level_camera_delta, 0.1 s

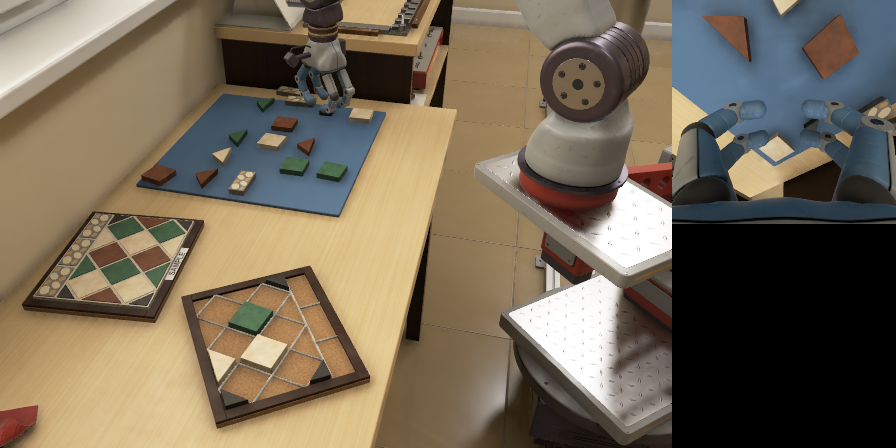R -26 612 1271, 1 100 -1, -61 2 79, 34, tips 19 -25 131, 18 25 131, -18 25 130, -18 -25 131. Base. Camera 670, 0 59 81, 100 0 0

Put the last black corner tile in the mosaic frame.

R500507545501505500501t500500500i500500500m500500500r500501500 B500500500
